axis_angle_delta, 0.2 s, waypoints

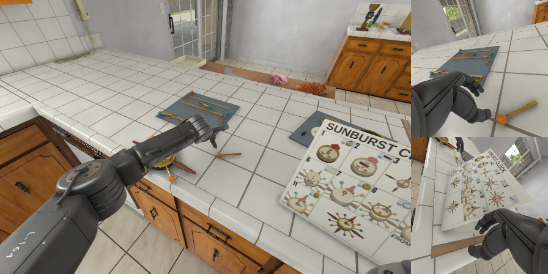R -19 -640 157, 0 0 -100, 100 0 0, 32, tips 13 17 104, 20 61 105, 5 62 106, -8 34 55, -18 32 50. L 618 -182 68, -2 -38 -93, -100 4 0, 35, tips 13 -15 104, 20 -63 105, 5 -63 105, -8 -34 56, -18 -33 50. Base. Head -14 42. Camera 133 -24 553, 72 -18 -67, -25 -97 0

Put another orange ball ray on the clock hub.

right position: 0.0 0.0 0.0; gripper: 3.2; thumb: 0.0 0.0 0.0; ring: 0.0 0.0 0.0; little: 0.0 0.0 0.0
left position: -1.3 -0.4 -1.2; rotation: 0.12 0.12 0.99 0.5; thumb: 0.0 -0.1 0.0; index: 0.0 0.0 0.0; middle: 0.0 0.0 0.0; ring: 0.0 0.0 0.0; little: 0.0 0.0 -0.1
base: 0.0 0.0 0.0
